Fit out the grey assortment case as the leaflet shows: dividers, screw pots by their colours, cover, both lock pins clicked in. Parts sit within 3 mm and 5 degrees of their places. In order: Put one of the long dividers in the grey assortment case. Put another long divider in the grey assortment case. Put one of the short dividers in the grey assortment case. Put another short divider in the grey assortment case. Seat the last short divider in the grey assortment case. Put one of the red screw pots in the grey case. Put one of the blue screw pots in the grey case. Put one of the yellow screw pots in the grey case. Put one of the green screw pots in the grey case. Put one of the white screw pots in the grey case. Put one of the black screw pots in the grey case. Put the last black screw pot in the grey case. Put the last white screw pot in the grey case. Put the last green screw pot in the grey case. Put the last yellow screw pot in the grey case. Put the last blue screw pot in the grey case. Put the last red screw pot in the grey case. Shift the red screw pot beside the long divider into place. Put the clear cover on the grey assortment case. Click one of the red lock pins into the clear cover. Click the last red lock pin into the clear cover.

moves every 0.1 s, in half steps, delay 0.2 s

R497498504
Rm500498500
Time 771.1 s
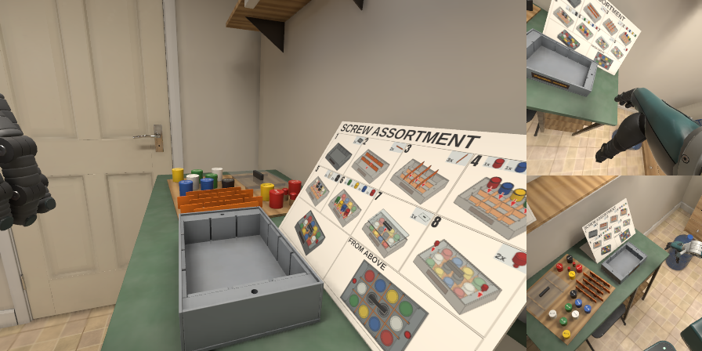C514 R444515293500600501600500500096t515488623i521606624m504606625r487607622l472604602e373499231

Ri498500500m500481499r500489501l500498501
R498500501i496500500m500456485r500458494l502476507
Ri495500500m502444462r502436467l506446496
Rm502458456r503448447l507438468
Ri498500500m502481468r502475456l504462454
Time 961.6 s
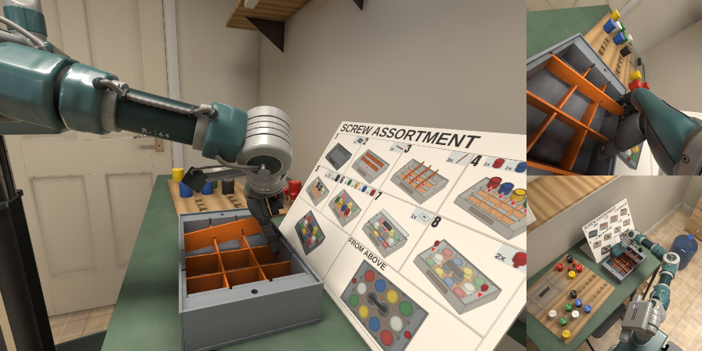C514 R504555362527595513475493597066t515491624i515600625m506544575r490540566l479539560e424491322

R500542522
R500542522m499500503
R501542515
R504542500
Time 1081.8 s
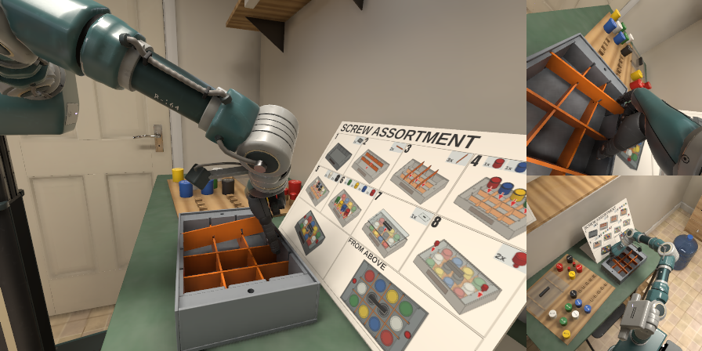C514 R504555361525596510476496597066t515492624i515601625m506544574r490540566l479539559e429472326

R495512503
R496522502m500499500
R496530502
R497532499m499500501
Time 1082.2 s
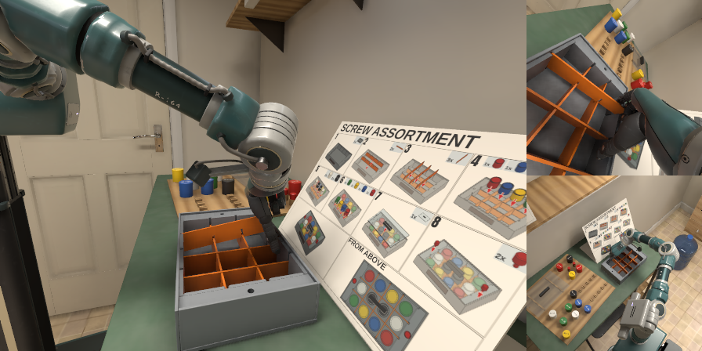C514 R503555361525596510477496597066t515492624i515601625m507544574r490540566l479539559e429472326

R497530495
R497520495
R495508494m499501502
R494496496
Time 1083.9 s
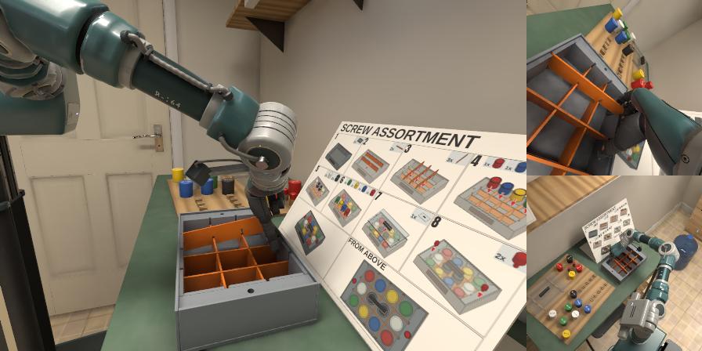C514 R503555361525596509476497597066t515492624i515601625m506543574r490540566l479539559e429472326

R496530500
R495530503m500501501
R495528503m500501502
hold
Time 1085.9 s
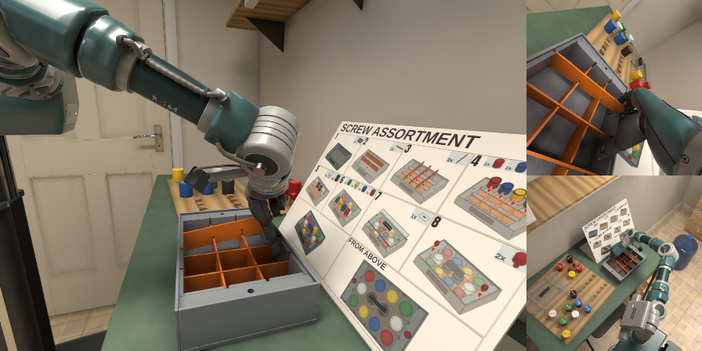C514 R504555360526596512476494597067t515492624i515601625m506546577r490540566l479539559e430474326

R494528505
R495528507m500499500
R493528508m500499500
R494528505
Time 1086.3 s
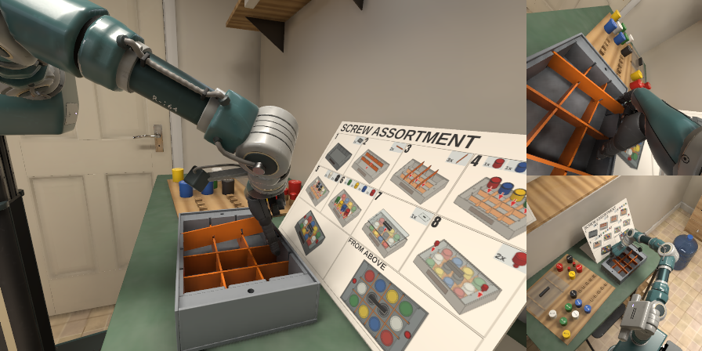C514 R503555361526596512476495597066t515492624i515601625m506543575r490540566l479539559e429473326

hold
hold
R499530489
R501530479
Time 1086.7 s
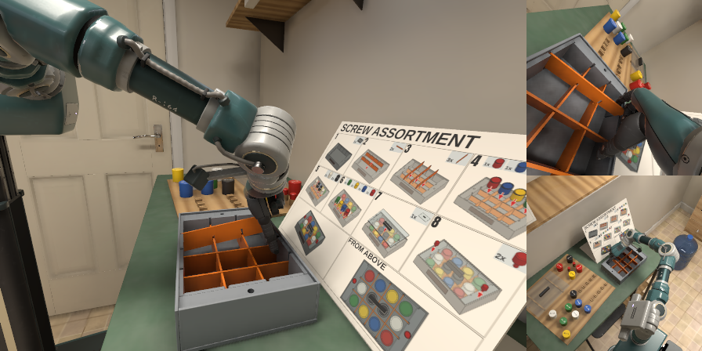C514 R503555362526596512477495597065t515492624i515601625m507542572r490540566l479539559e429473326

R501530479m499502503
R501530488
R496532502
R493532513
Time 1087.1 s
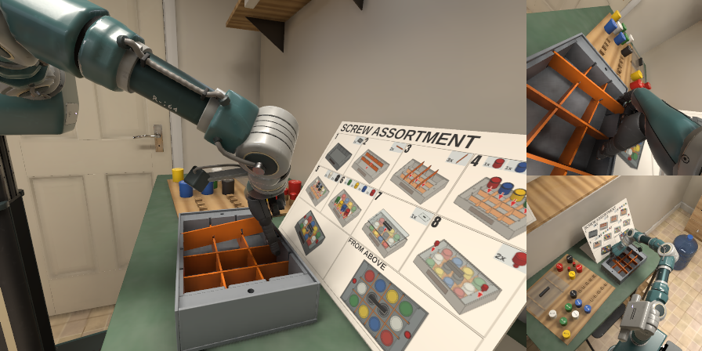C514 R504555361526596512476494597067t515492624i515601625m506544575r490540566l479539559e430474327

R493532513
R494532505m500500503
R497530490
R501530479
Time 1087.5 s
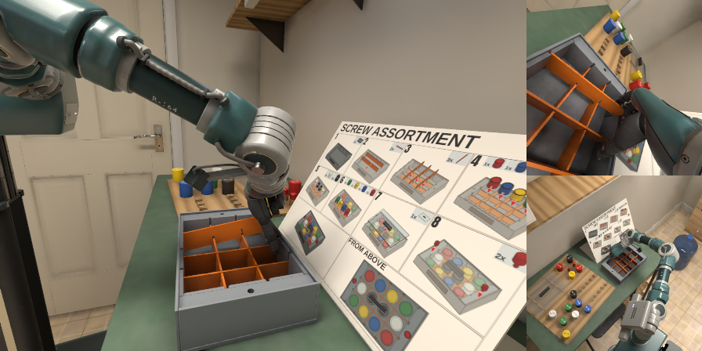C514 R503555362526596512477494597066t515492624i515601625m506542572r490540566l479539559e429473326

R501530479m500502504
R499532489
R497532504
R494530514
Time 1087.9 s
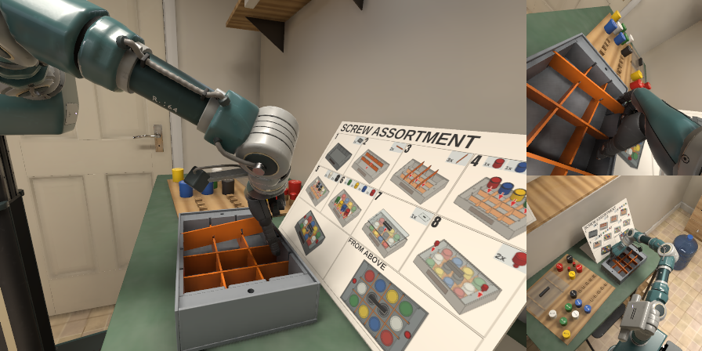C514 R503555360526596512476494597067t515492624i515601625m507545576r490540566l479539559e430474326

R494530514m499499501
R496530506
R498530492
R501530479
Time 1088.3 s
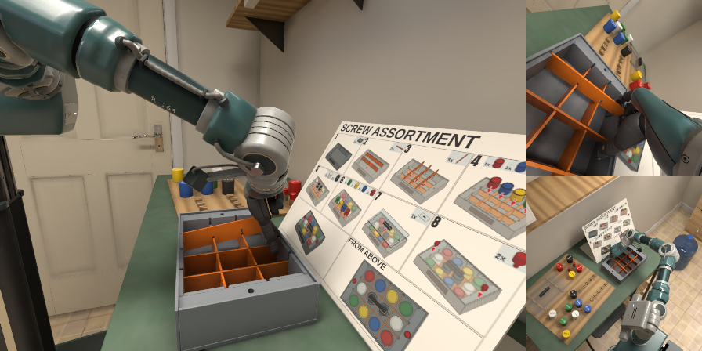C514 R503555362526596512477494597065t515492624i515601625m507542572r490540566l479539559e429473326

R501530479m499502504
R499532489
R496532505
R492532515
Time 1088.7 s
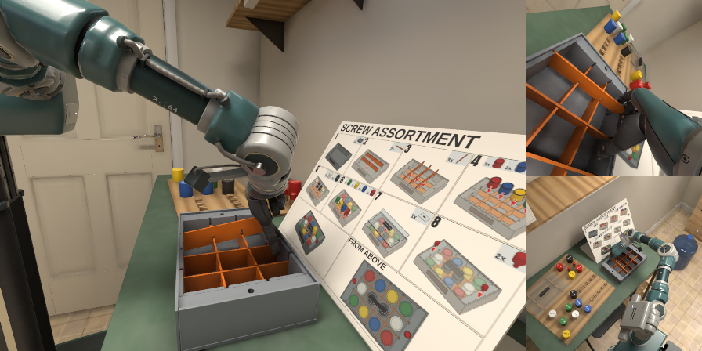C514 R504555360526596512476494597067t515492624i515601625m506544576r490540566l479539559e430474326

R493532513m500499501
R493532504
R497530490m500501504
R501530479
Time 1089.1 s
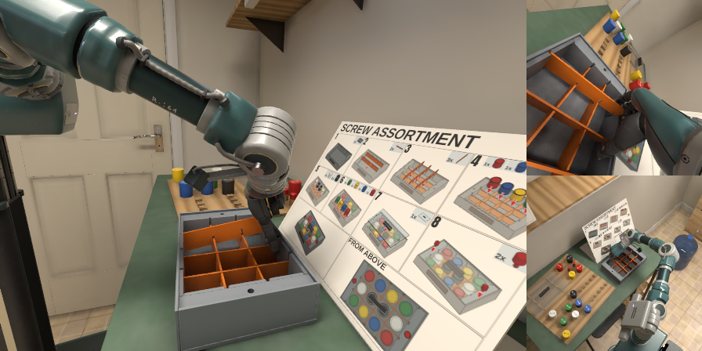C514 R503555362526596512477494597065t515492624i515601625m506542572r490540566l479539559e429474326

R502530481m500502504
R499532489e513498512
R497532504
R494530514
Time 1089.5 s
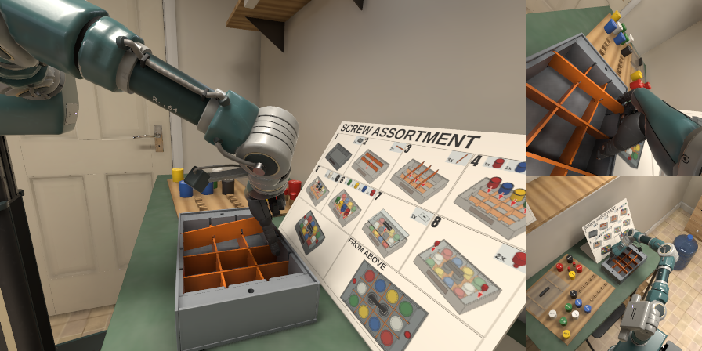C514 R503555360526596512476494597067t515492624i515601625m506545576r490540566l479539559e430474327

R494530514m499499501
R494530505
R498530492
R501530479
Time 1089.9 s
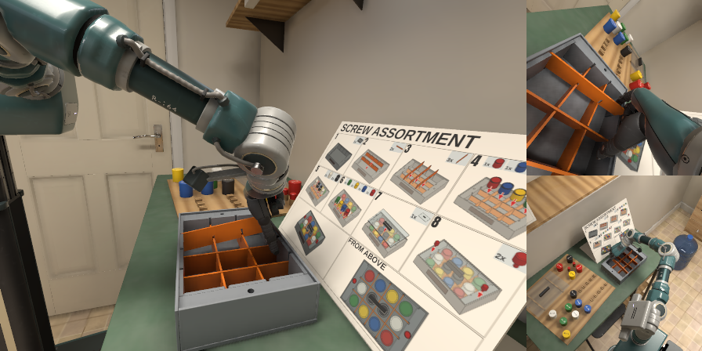C514 R503555362526596512477494597065t515492624i515601625m506542573r490540566l479539559e430473326

R501530479m499502504
R499532489
R495532503m500500501
R491532513
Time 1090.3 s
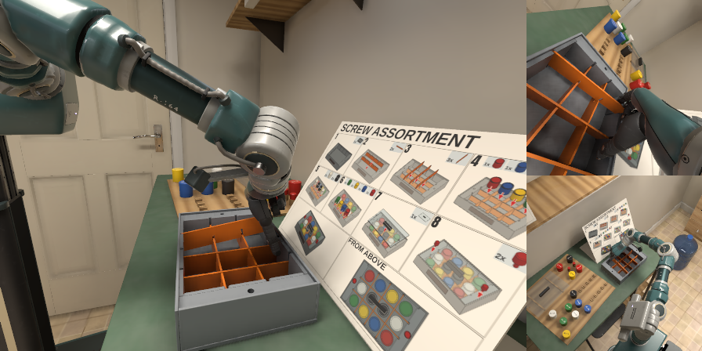C514 R504555360526596512476494597067t515492624i515601625m506544576r490540566l479539559e430473327

R491532513m500500501
R494530505
R497530490
R501530479
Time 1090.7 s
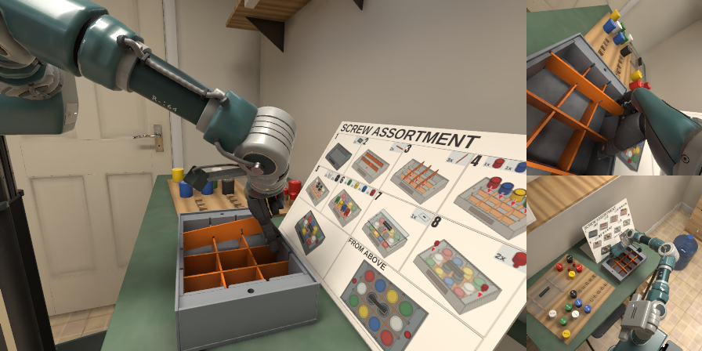C514 R503555362526596512477494597066t515492624i515601625m506542572r490540566l479539559e430473326

R502530481
R499532489
R495532503
R491532513
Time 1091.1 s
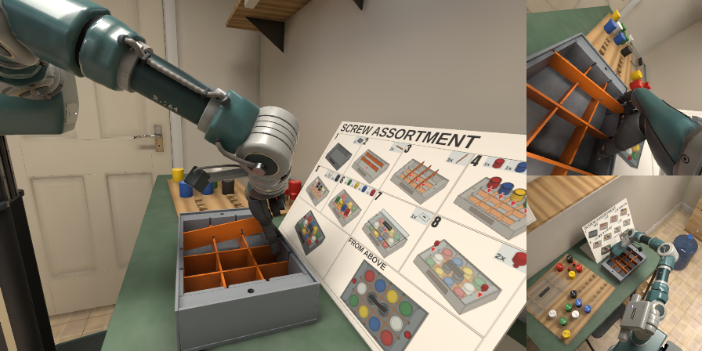C514 R504555360526596512476494597067t515492624i515601625m506545575r490540566l479539559e430473327

R493532513
R494530505m500500503
R497530490m500501504
R501530479
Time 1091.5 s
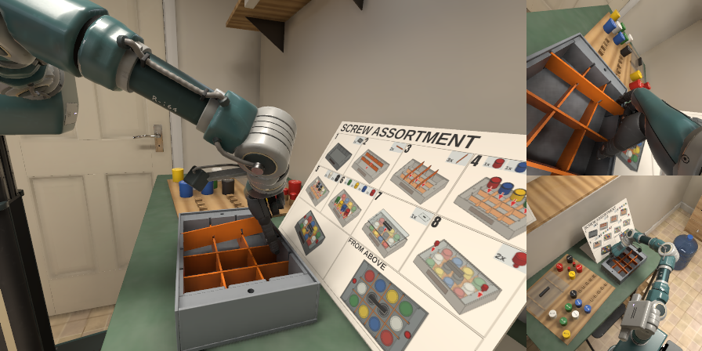C514 R503555362526596512477494597066t515492624i515601625m506542572r490540566l479539559e430473326

R502530481
hold
R497530504
R494530514
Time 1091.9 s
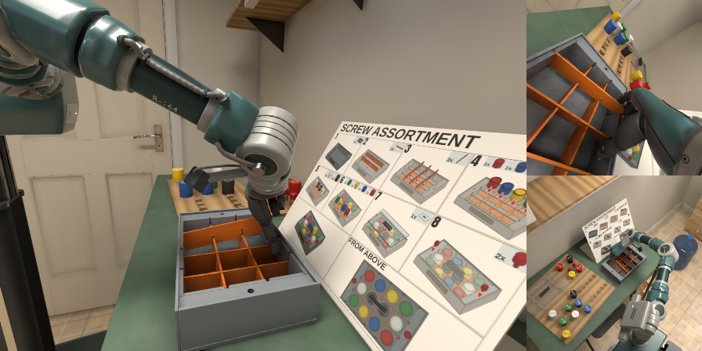C514 R503555360526596512476494597066t515492624i515601625m506544576r490540566l479539559e430473327

R493530513
hold
R495530503
Rm499502504
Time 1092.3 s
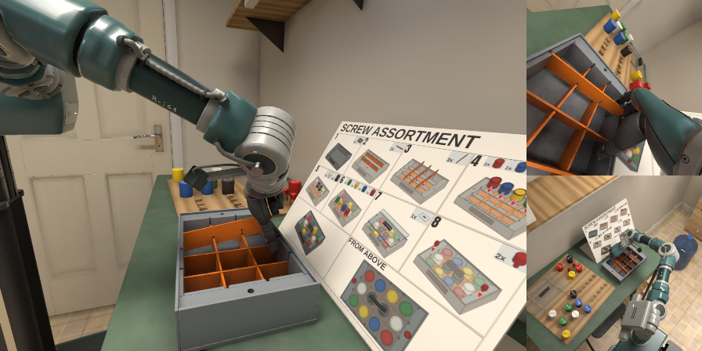C514 R503555362526596512477494597065t515492624i515601625m507542572r490540566l479539559e429473326

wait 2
R503530496
R511530495m499503505e523496524
R512530496m499503505
R508530498m500503505
R497532495
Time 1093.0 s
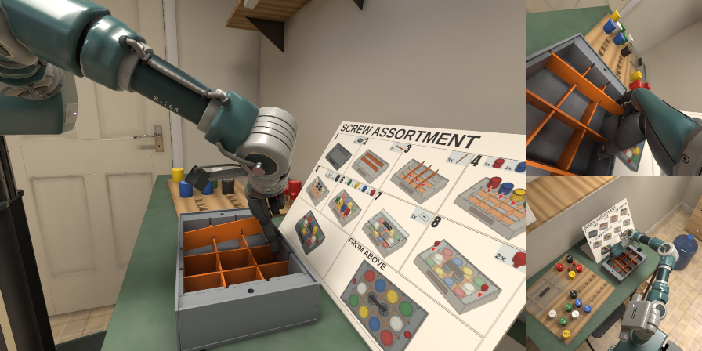C514 R504555362525596512476494597066t515492624i515601625m506543574r490540566l479539559e431472328

R489532492
hold
hold
R500530500
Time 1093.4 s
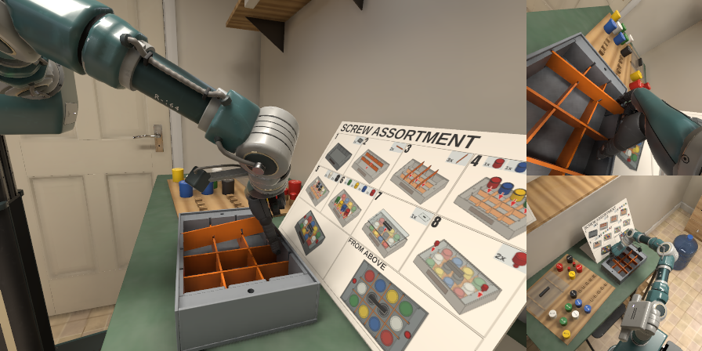C514 R504555361526596512476494597067t515492624i515602625m506544575r490540566l479539559e430472327

R508530503m499500503
R510530502
R507530501
R498532496
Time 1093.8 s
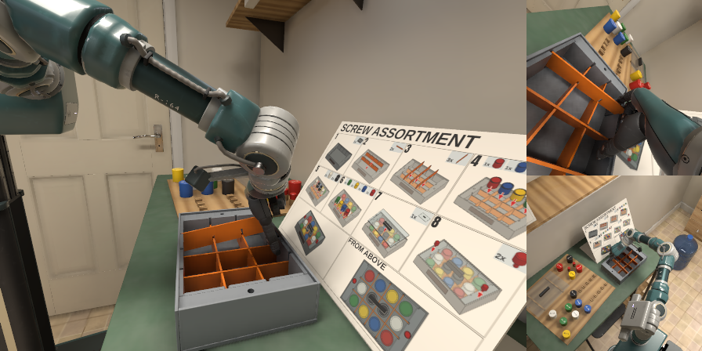C514 R504555361525596512476494597067t515492624i515602625m506544575r490540566l479539559e431472328

R488532495m500500503
Ri499500500
Rm500499502
R499530498
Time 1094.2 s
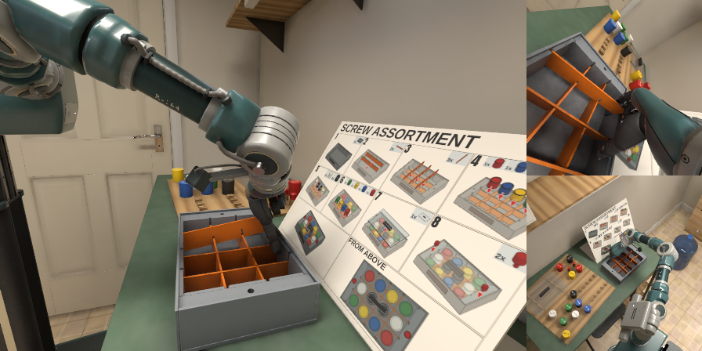C514 R504555361526596512476494597066t515492624i515601625m506544575r490540566l479539559e430472327

R507530501
R509530500
Rm500500503
R497532495
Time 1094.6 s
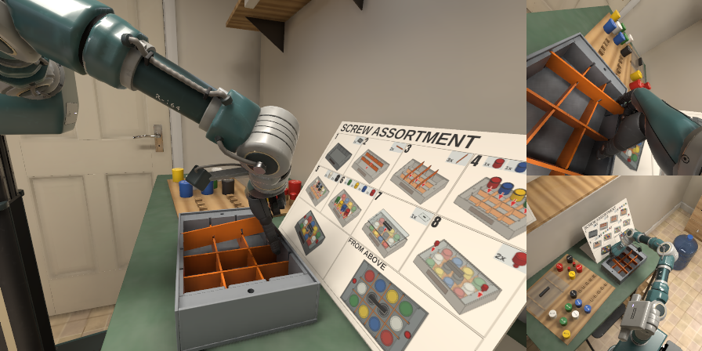C514 R504555362525596512476494597066t515492624i515601625m506543574r490540566l479539559e431472328

R490532494
R489532492i499499500m501501502
R490532494
R492532502m500501502
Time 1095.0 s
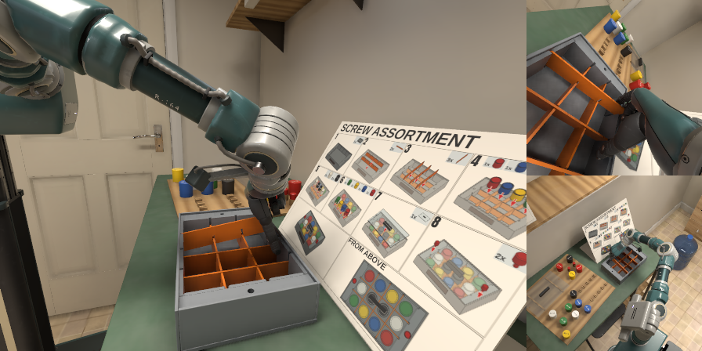C514 R504555362526596512476494597066t515492624i515601625m506543574r490540566l479539559e430473327

R495530507i500501500
Ri501501500
hold
hold
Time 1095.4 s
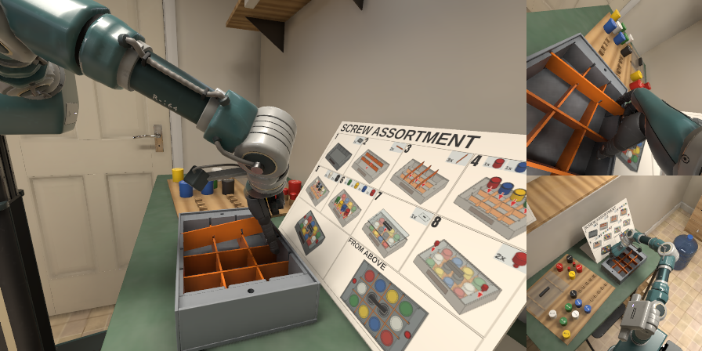C514 R503555362526596512477494597065t515492624i514601625m507543573r490540566l479539559e430472327

R495528496m499502504
R498524492m499502505
R498518492
R497512495m499502504
R496504497m499501503
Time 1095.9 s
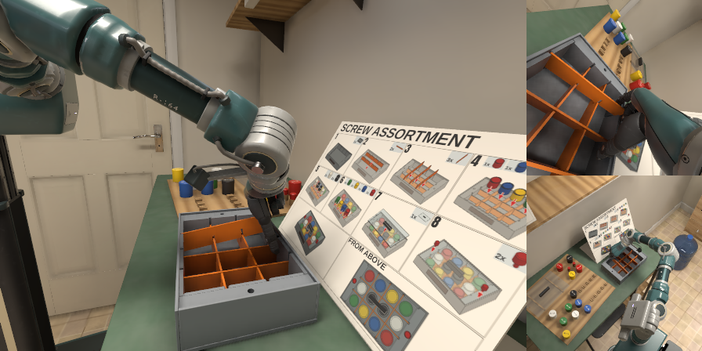C514 R503555362525596511476495597066t515492624i515601625m507544574r490540566l479539559e430472327

R496498500
R494490501m499500501
R494486501
R494486501m500499498
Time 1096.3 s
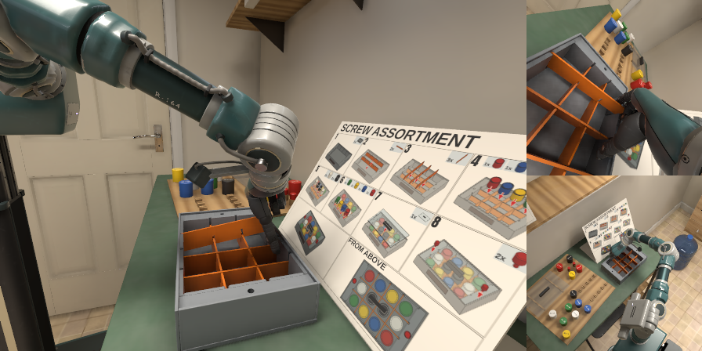C514 R504555361524597509476497597066t515492624i515601625m506544577r490540566l479539559e429472326

hold
Rm501499498
hold
hold
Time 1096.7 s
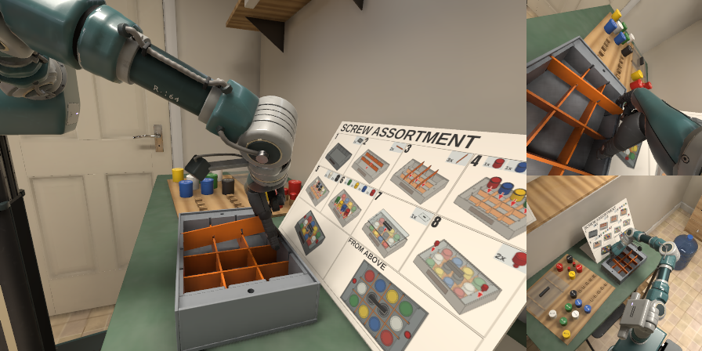C514 R503553361524597509476497597066t515492624i515601625m506544575r490540566l479539559e428471325

R496506502m500500499
R496512502
R496512502
R496510502
hold
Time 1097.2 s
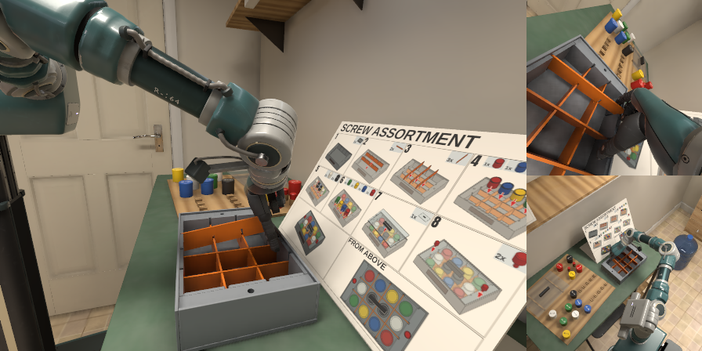C514 R503555361524597508476497597066t515492624i515601625m506543574r490540566l479539559e429472326

hold
R497502499
R496496500m500500501
R496492500
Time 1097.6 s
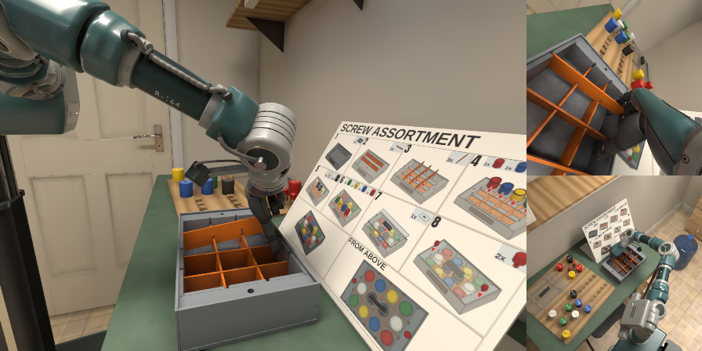C514 R503555361525596509476497597066t515492624i515601625m506543574r490540566l479539559e429472326

R496490500
R496494500
R496504502
R496508502
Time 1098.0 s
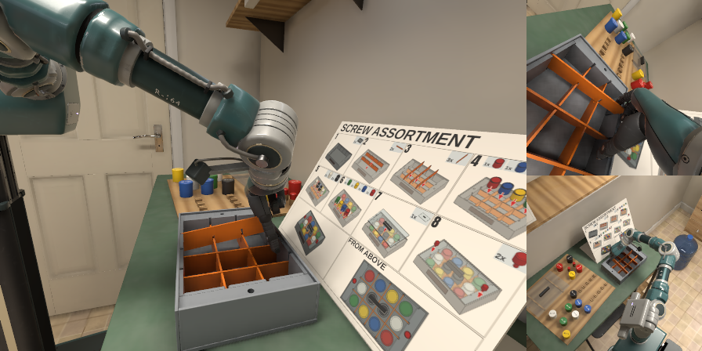C514 R503554361525597509476497597066t515492624i515601625m506543575r490540566l479539559e428471325

R496508502
R496506500
hold
R496502500
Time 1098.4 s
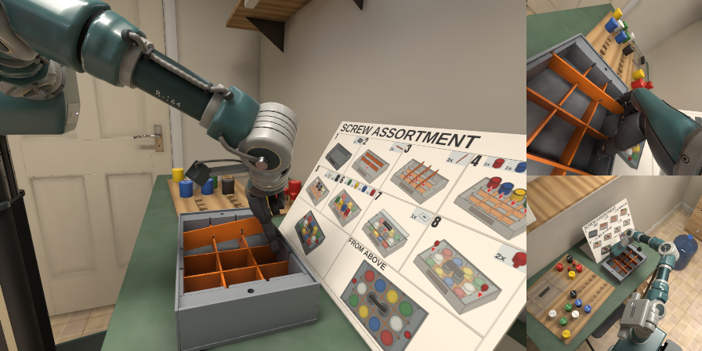C514 R503555361525597509477497597066t515492624i515601625m506543575r490540566l479539559e429472326

R496496500
R496492500m500500499
R496488500
R496494502
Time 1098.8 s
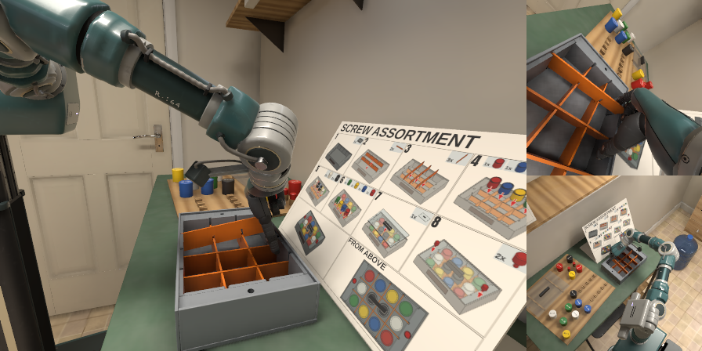C514 R503555361524597509477497597066t515492624i515601625m506543575r490540566l479539559e429472326

R496504502
R496510502m500500501
R496508502
hold
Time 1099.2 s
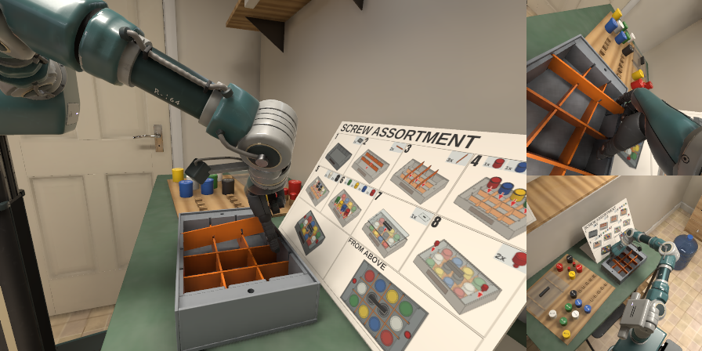C514 R503555361524597508477497597066t515492624i515601625m506543574r490540566l479539559e429472326

hold
R496502500
R496496500
R496492500m500501500
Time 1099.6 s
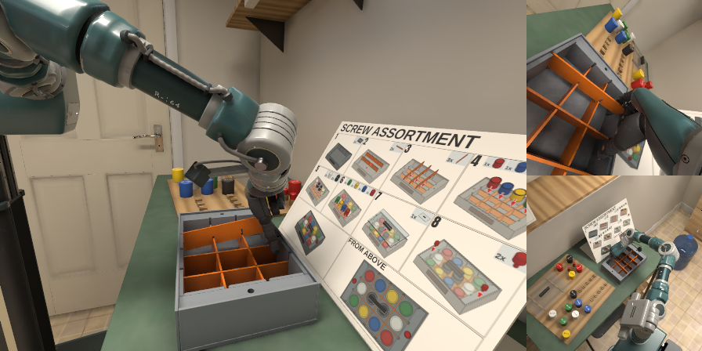C514 R503555361525596509477497597066t515492624i515601625m506543574r490540566l479539559e429472326

R496488502
R496488502
R495490503
hold
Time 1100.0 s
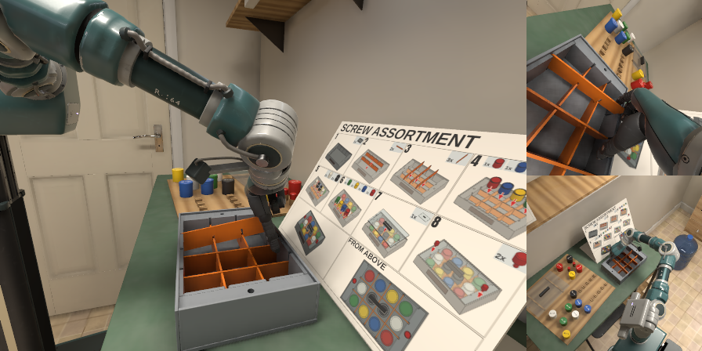C514 R503554361524597509476497597066t515492624i515601625m506544574r490540566l479539559e428471325

R496496500
hold
hold
hold
R496504502
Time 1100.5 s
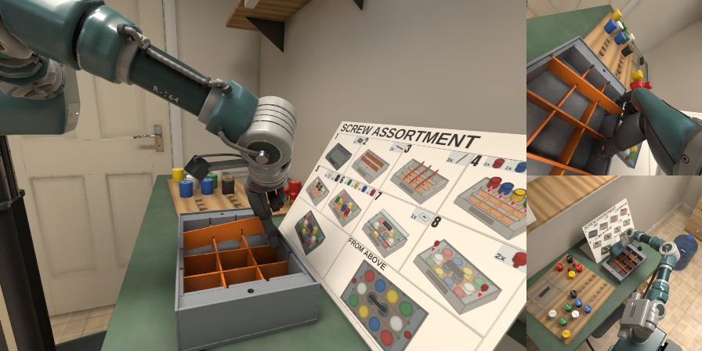C514 R503553361524597508477497597066t515492624i515601625m506544574r490540566l479539559e428471325

R496512502
R496518502
R496518502
R496522500m500500501
R497530499
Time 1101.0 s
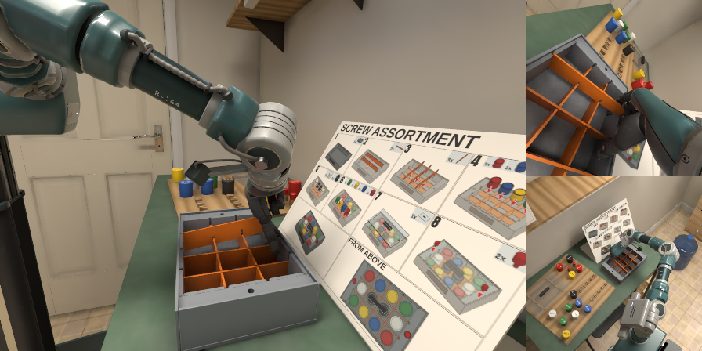C514 R503555361525597509476497597066t515492624i515601625m506544574r490540566l479539559e429472326

R496532497m499500502
R499508503
R495486503
R494476501m500500499
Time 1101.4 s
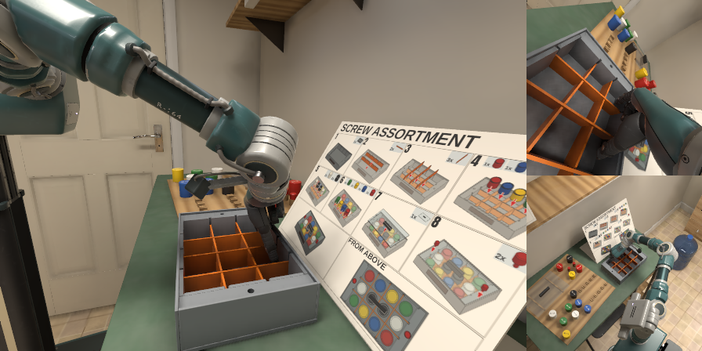C514 R504560361524597509476497597066t515492624i515601625m506544575r490540566l479539559e431473327

R496474500e498488501
R496476502
R496478502
R496482500
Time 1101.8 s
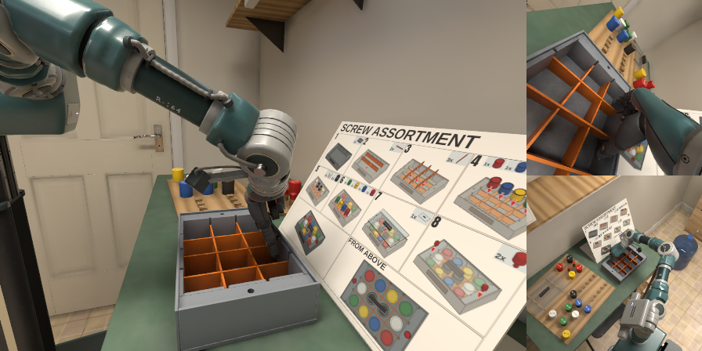C514 R503556361525597508477497597066t515492624i515601625m506544574r490540566l479539559e429471326

R496488500
hold
R496504502
R496510502
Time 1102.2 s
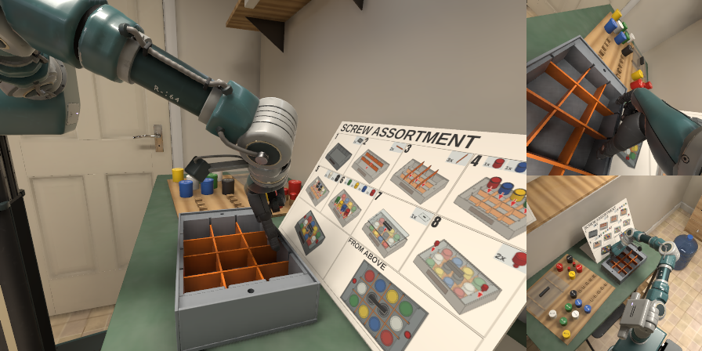C514 R503553361525597509476497597066t515492624i515601625m506544574r490540566l479539559e428471326

R496516502
R496518502
R496520502
R496520502
